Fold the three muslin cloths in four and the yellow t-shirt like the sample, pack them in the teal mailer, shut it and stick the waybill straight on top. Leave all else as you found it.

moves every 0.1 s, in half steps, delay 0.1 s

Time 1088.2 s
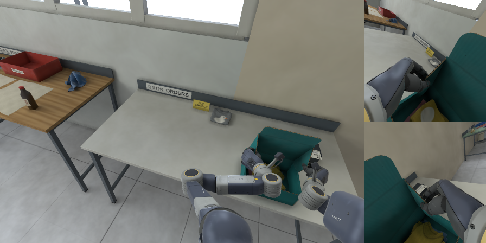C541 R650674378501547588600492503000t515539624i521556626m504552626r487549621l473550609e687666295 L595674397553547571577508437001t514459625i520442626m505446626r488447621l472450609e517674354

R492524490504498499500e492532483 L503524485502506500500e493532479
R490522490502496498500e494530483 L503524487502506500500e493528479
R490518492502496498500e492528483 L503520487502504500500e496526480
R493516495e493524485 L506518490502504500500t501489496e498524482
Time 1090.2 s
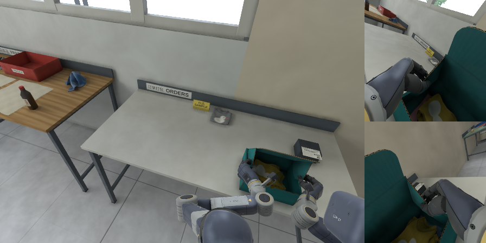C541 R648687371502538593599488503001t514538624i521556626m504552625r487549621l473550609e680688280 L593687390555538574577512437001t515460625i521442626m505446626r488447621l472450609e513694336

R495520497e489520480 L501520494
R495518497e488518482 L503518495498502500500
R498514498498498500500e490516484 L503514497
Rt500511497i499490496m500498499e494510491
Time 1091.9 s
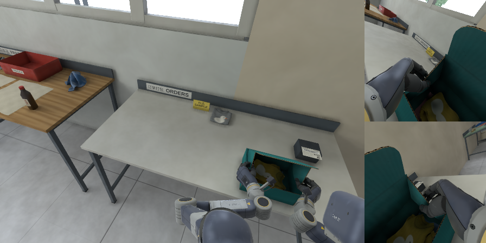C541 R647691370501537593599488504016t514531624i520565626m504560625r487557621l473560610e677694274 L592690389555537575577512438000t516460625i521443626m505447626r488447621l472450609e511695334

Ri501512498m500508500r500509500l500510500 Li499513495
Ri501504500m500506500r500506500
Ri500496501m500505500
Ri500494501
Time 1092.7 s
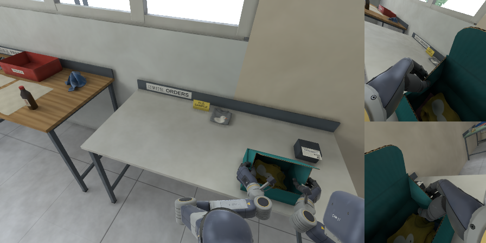C541 R647691370501538593599488503036t515522624i521574626m504573625r487572622l472574610e677694274 L593690389555537575577512437000t516460625i521443626m505447626r488447621l472450609e511695334

hold
Ri500496499
hold
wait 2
Re495506495
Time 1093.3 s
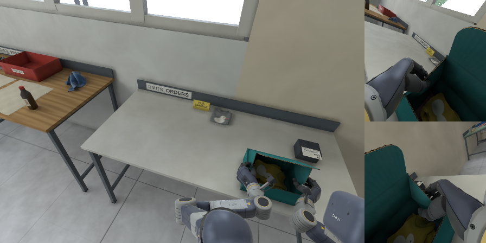C541 R647691370501538593599488504035t515522624i521572625m504572625r487572622l472574610e677694274 L593690389555537575577512437000t516460625i521443626m505447626r488447621l472450609e511695334

Ri500496500e475526479
Re455542465
Re444546461
Re439544462
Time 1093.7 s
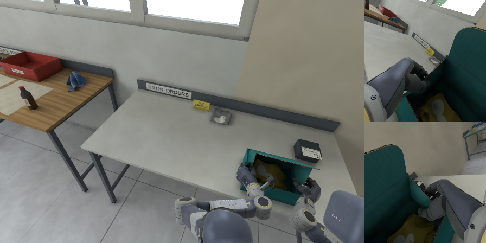C541 R647691370501538593599488504034t515522624i521571626m504572625r487572622l472574610e671699270 L593690389555537575577512437000t516460625i521443626m505447626r488447621l472450609e511695334

Re435540463
Ri500498499e433536466
Re432530468
Re430524472
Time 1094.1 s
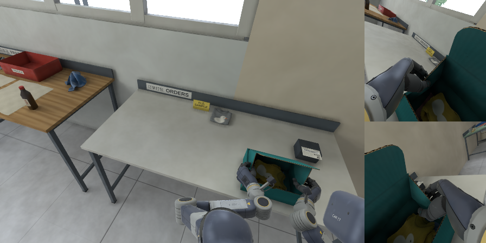C541 R647691370501538593599488504034t515522624i521570625m504572625r487572622l472574610e653709260 L593691389555537575577512437000t516460625i521443626m505447626r488447621l472450609e511695334

Re435518475
Ri500499500e443514482
R499498496t500496500i500503500m500504500r500505500l500504500e454510486
R498496490t500487500i500514500m500512500r500512500l500513500e464506485
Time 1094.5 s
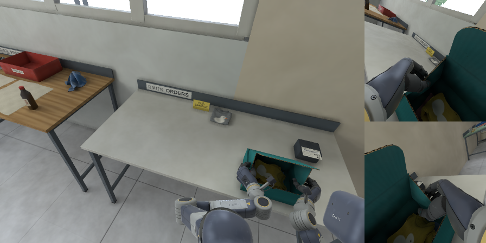C541 R647691370501538592599488504034t515522624i521571625m504572625r487572622l472574610e641712256 L593691389555537575577512437000t516460625i521443626m505447626r488447621l472450609e511695334

R497492484t500479500i500525499m500520500r500521500l500517499
R498486474t500481500i500526498m500517500r500519500l501515498
R499484466i500513500m500512500
R502480463i500501501l500505498
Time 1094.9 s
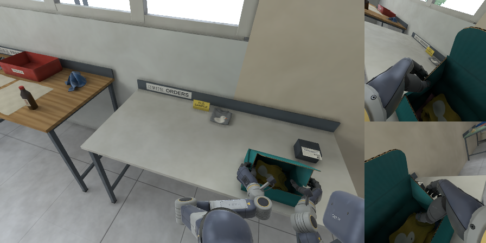C541 R646689366501538593599488504077t515502625i521597624m504591625r487593622l473592608e630713250 L593691389555537574577512437000t516460625i521444625m505447626r488447621l472450609e511695334

R509476465i500496501r500501500
R516476472499496496500i500497500
R524476480496492493500
R533476483494488491500
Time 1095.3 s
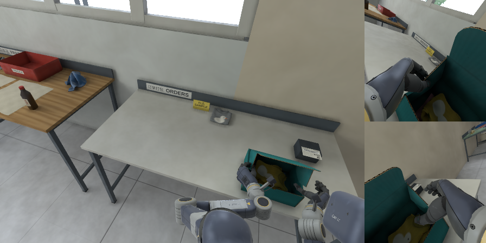C541 R648685360500538592599487505080t515499624i521595625m504594625r487595622l472595607e621712245 L593691389555537574577512437000t516460625i521444625m505447626r488447621l472450609e512695334

R541474481494486489500
R541474481494486489500
R539472483494486489500
R534472486493486487500
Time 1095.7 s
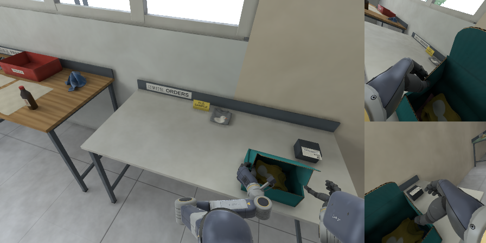C541 R656680356494543590597480516080t515499624i521594625m504594625r487595622l472595607e619712245 L593691388555538574577512437000t516460625i521444625m505447626r488447621l472450609e511695334

R526472490491486488500
R521472495491486488500
R520472498493486487500
R518472500494486489500 Lt501488496m500504499
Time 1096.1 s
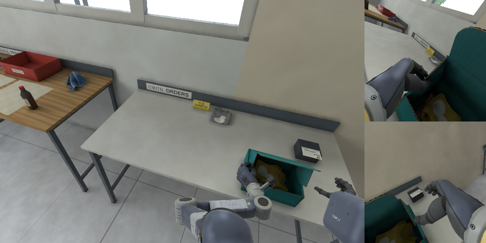C541 R662673354488550586591472529080t515499624i521595625m504594625r487595622l472595607e630713251 L593691389555538574577512437000t516460625i521444625m505447626r488447621l472450609e511695334

R517472502492484490500
R517470502491484488500
R517470504491486488500
R514470507491486488500
